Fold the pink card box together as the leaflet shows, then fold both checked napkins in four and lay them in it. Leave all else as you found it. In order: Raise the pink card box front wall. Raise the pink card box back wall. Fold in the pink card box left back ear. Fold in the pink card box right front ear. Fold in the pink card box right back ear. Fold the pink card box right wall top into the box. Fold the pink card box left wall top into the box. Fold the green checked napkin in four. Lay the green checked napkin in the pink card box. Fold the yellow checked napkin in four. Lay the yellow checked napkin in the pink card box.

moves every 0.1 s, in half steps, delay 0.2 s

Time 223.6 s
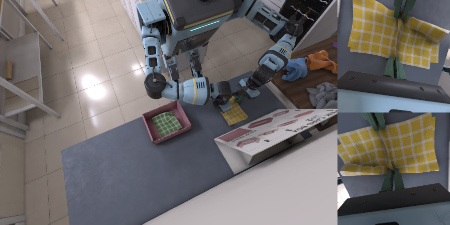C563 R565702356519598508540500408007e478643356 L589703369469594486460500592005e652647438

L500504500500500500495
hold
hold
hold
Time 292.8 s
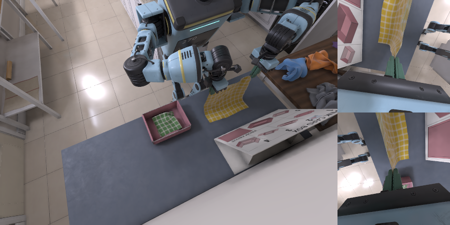C563 R543659357505600502540500408002e464616356 L596659379494600497460500592002e652612437

R484534535e487518500 L484536535
R485532532e489516501 L487532531e508508507
R488526526 L489526528e506502508
R491520522 L490520521e504508504
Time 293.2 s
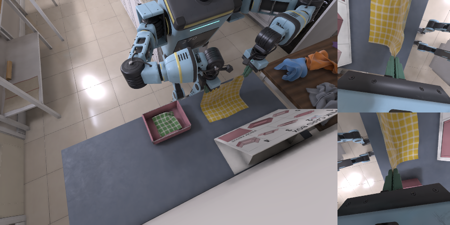C563 R539667365505600502540500408002e460620356 L592668388494600497460500592002e654616439

R495514513 L495512512e504506503
R499504503
L500500500
hold
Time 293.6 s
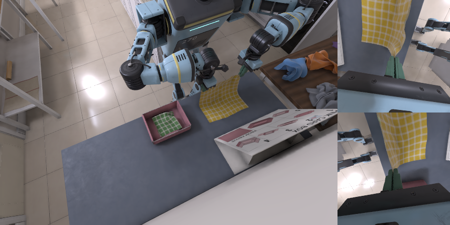C563 R538672370505600502540500408002e459622356 L590672392494600497460500592002e655617440

L500500500
hold
hold
hold
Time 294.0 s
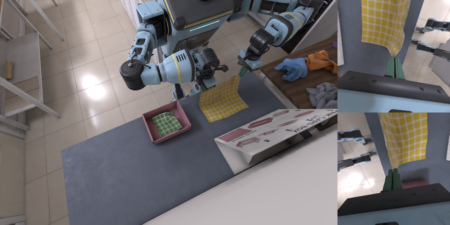C563 R538672370505600502540500408002e459622356 L590672392494600497460500592002e655617440

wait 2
R503498492 L501500493
R503498483501500502500 L504498485
R506502477504500503500 L506500477503502501500
R509506473506500504500 L508504471506502504500
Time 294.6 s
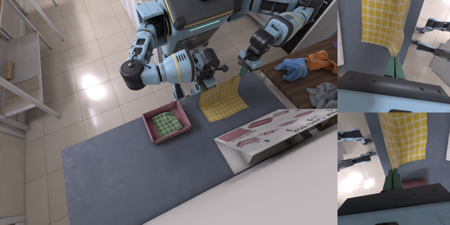C563 R538672369505600502540500408002e459622356 L590672392494600497460500592002e655617440

R511510468511500504500 L513510467509500504500
R511514463512500505500 L513516464512500505500
R514520460513500505500 L514522460514500506500
R514526457514500506500 L514526457516502505500
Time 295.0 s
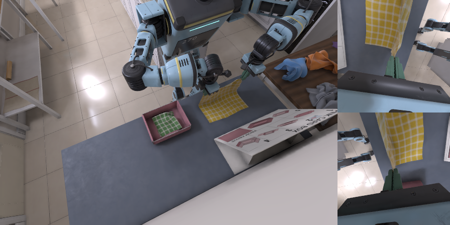C563 R539673363503600507540506409002e461623355 L592673386491600502461495592002e653619437

R514532457515500508500 L514532460516502505500
R513536462515498508500 L513536462515500508500
R511540468516498505500e538518499 L513538467515500508500
R510540471516500505500 L512540470516502505500
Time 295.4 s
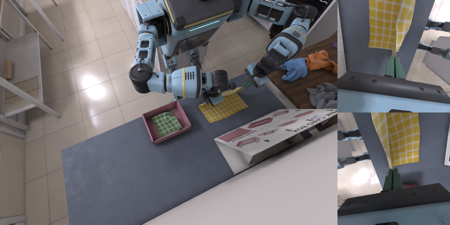C563 R542678354497598519540518410002e468627354 L595679377487598514462482591002e648624431

R509538473514500506500 L510538475516502505500
R505538479513500507500 L508538480512500505500
R506530486509500504500 L506530486509500504500
R506524490506500504500 L504524489508500503500
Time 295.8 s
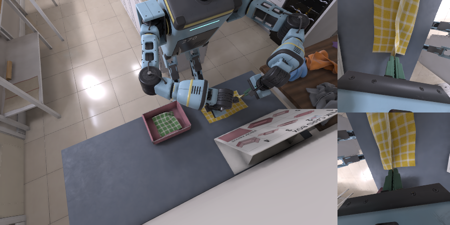C563 R545687347492595531539531414002e476632355 L597687370482595526465469588002e642630424

R502514495504500503500 L502514495
hold
R500500500 L500500500500500500500
hold
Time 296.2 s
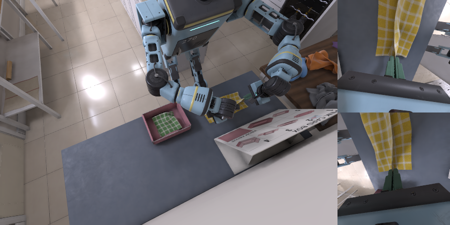C563 R546692345490593536538537416002e481635355 L598693367479593532465463586002e638634421

L500500500
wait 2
R500504500503500501500 L500504500503500501500
R501508497505500502500 L503508501
R501512497505498502500 L503514501505502502500
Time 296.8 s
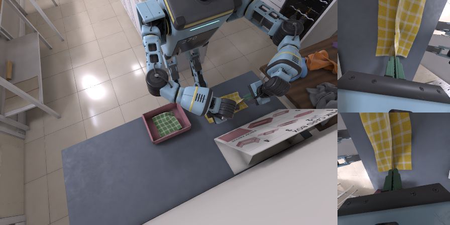C563 R546692345490593536538537415002e481636355 L598693367479593531465463586002e638634421

R501514497505498502500 L503516501506502504500e490504494
R501516497505500502500 L498516501506500504500
R501518497506500504500 L500514500505500502500
R503518496506500504500 L501518502505500502500
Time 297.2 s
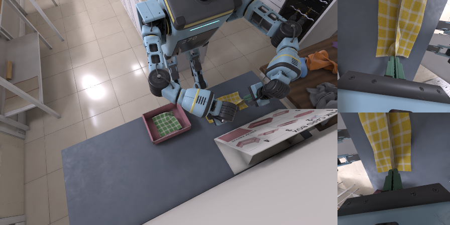C563 R546695344488591540539541417002e483637356 L599695368478591535467459585002e636635420

R503514496504500503500 L503516501505500502500
R501512497504500503500 L503512501505500502500
R499510498 L500510500505500502500
R499506498503500501500
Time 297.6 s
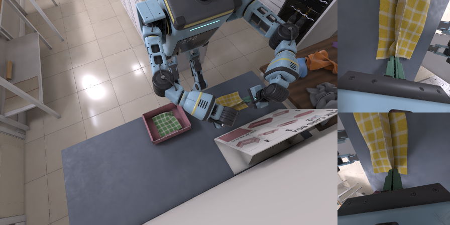C563 R547698343486589543538545419002e487640357 L599699368476589539467455583002e634637419

hold
hold
hold
R500500500500500500514 L500500500500500500514
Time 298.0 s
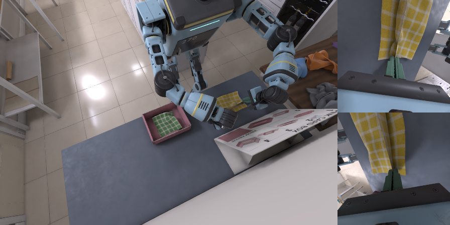C563 R546700343486588545537547420002e489641357 L599700368476588541468453582002e633639418

R500498500 L500498500
R501494497 L502494499
R503490496 L503490496
R504486494 L504486494
R502480490500500500504 L504480491500500500504
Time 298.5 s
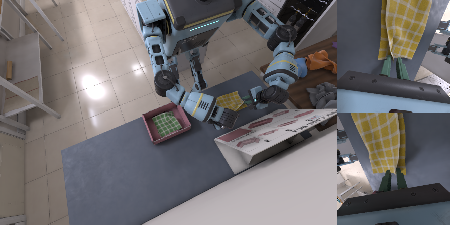C563 R546699343486588545537547420016e489640357 L599700368476588541468453582016e633638418

R503470487 L505470488
R506464486 L507464487
R506468495498504501500 L502468490498504501500
R504478504495508503500e491480496 L496478493495510503503
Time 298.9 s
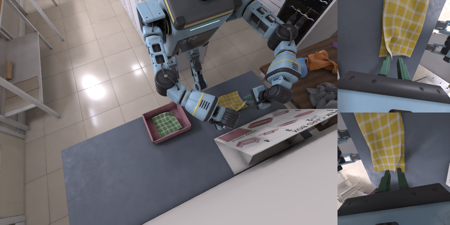C563 R547695341486588545537547420020e490638357 L600695366476588541468453582020e632636418

R503484510493512504500 L493484495496512504500
R504486512491514504504 L491486496496512504500
R507488514491516504500 L490488494494516505500
R507490514489518505500 L489490492491518504500
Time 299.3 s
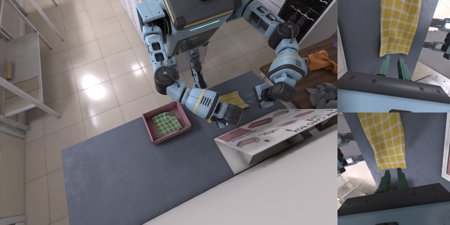C563 R548689341487589543532545416020e489634357 L600690364476589540473455585023e631634417

R508492516489520505500 L487492491491520504500
R509492518487522506500 L485494492492520506503e493490495
R507492519487524504500 L485496492490522507500
R508494521487526504503 L486494489490524507500
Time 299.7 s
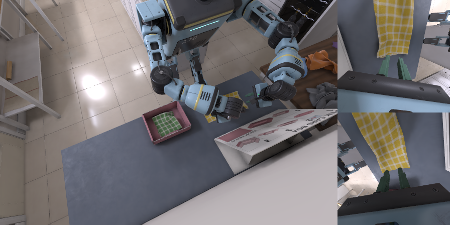C563 R550687345489592537518539410024e486632356 L597687362478590537487459590023e630633416

R509494522487526504500 L485494487490524507500
R509496522487528504500e490482498 L483496488489526505503
R512496523486530503500 L481498489489528505500
R512496523486530503503 L481498489489528505500
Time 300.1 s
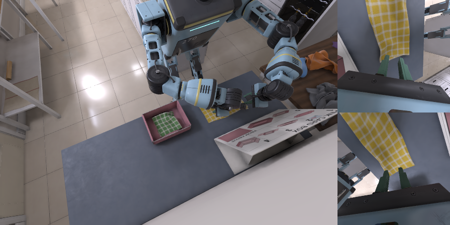C563 R551685348491595530502530405027e482630355 L594686360480591535503465594026e628631415

R510498524486530503500 L483498488490528507500
R510498524485530501500 L483498488490528507500
R510498524487530500500 L483500488489528505500
R510498524487532500500 L481500489489530505503
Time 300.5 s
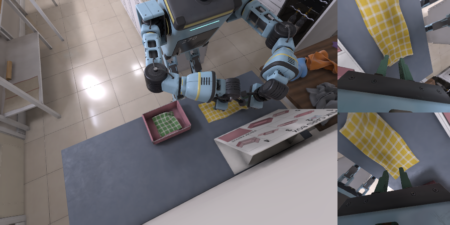C563 R554685354495598520476518404030e481627355 L590685358483593531527474593029e625631413

R512498525487532500500 L480500487489530505500
R512498525486532498503 L480500487489530505500
R512500523487532497500e503484501 L483500488491528504500
R509500522487530497500 L483502488490528503500e487492493
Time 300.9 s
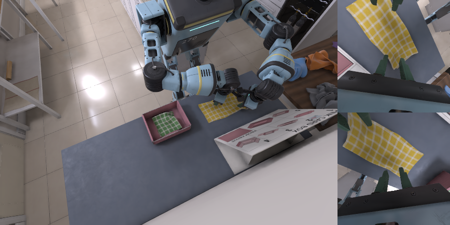C563 R556684360498600510454508412030e480625355 L586685355485595527548483586032e623631412

R510500524489530496500 L483502488490528503500
R510502524488530495500 L483502488493528504504
R511502521488528495500 L484502490493528504500
R508502521491526496504 L484504490493526504500
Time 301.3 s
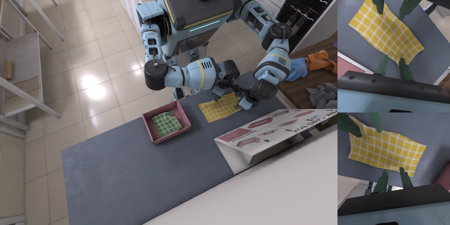C563 R559684365502600500434501424033e481622355 L582686353488597523566491574032e620630411

R508502521491524496500 L484504490492524502500
R509502518490524494504 L487504491494522501500
R508502516492522493500 L487502493495522503500
R506504517493520495500e513492503 L487504493495520503503
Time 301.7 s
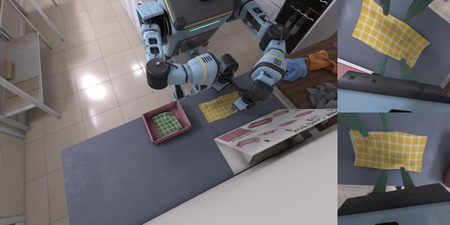C563 R561685369505599491421499439037e484621355 L578686350490598520580496560036e617631409

R505504515494518496500 L489504492496518500500
R506504513496516496500 L490504494496516500500
R505504511496514496500 L491504496496514502500
R504504509496510496505 L494504496498510501500
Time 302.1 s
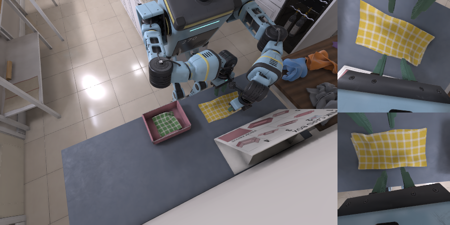C563 R562685373507598484412499453038e486620356 L576687349492598517588499547039e614631408

L498502496498506501500
R501502502500502500497 L499502498498502501504
R500500500
hold
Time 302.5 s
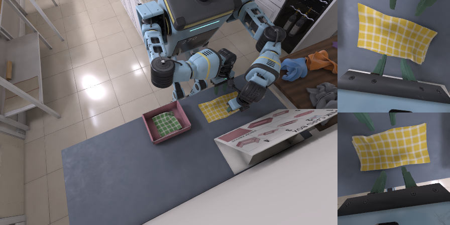C563 R563686375509598481408500460043e488621356 L574688348493598516592500540039e613631408

hold
hold
L508508507
L517516516
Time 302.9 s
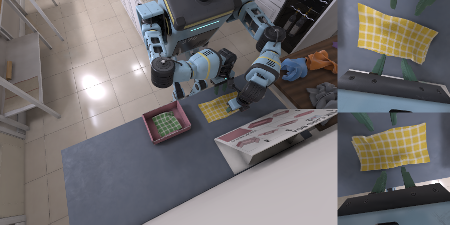C563 R563686375508598481408500460040e488621356 L574688348492598516592501540043e613632408

L521524521500500500503e533506513
L520530522
L516536519502500499495
L512538514
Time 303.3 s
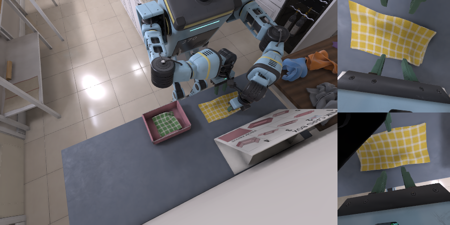C563 R563686375508598481408500460040e488621356 L578692351493599515592501540046e618633410

L509534509500500500500
L504530504
L502522504
L500512500
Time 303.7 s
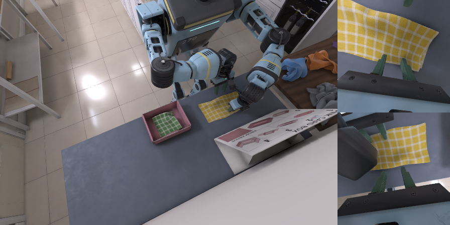C563 R563686375508598481408500460040e488621356 L580700354493598516592500540040e622637412

L500510500
L500508500
L500506500
hold
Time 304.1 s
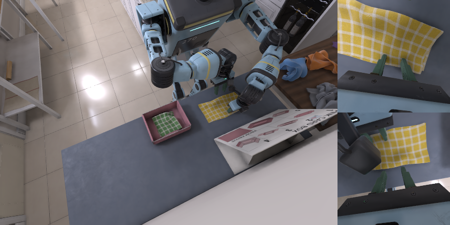C563 R563686375508598481408500460040e488621356 L580703354493598516592500540040e621639412

hold
L499502503
L498502505
L498502505
L498502505
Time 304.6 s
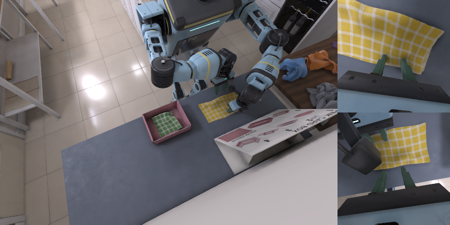C563 R563686375508598481408500460040e488621356 L580703354493598516592500540040e622639412

L496502506
L496502506
L498502505
L498502505
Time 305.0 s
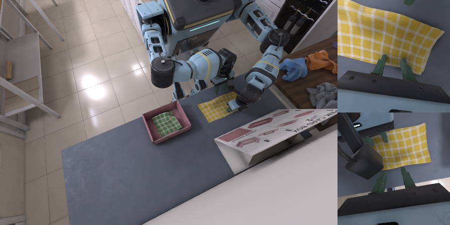C563 R563686375508598481408500460040e488621356 L580703355493599516592500540040e622639413

hold
hold
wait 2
L499494498
L496486496503500501500
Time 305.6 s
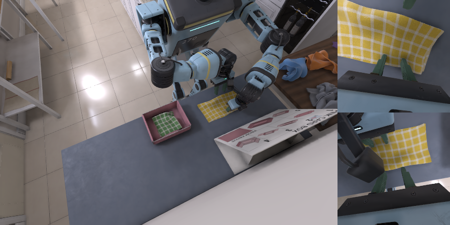C563 R563686375508598481408500460040e488621356 L579703356493599516592500540040e623639413

L491484491504500503500
L490488489505500502500
L488494486
L486498485503500501500
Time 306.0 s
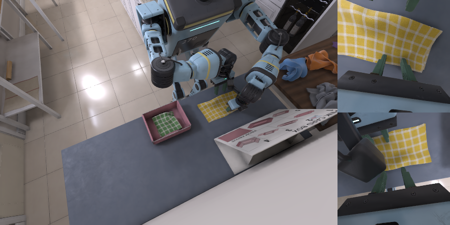C563 R563686375508598481408500460040e488621356 L578700355492598518592501540040e621638412

L487502487503500501500
L489506487503500501500
L490508489504500503500
L492510493
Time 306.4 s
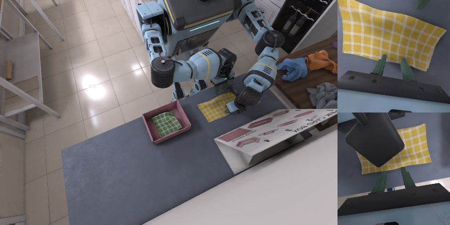C563 R563686375508598481408500460040e488621356 L575700352491598520592500540040e615639410

L496506496
L499502498
hold
hold
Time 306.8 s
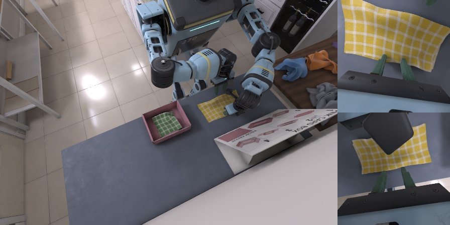C563 R563686375508598481408500460040e488621356 L574702350490597522592501540040e611640408

L501502497501492497500
L500504496503486496500e489494496
L499506498
L500506500
L501506502
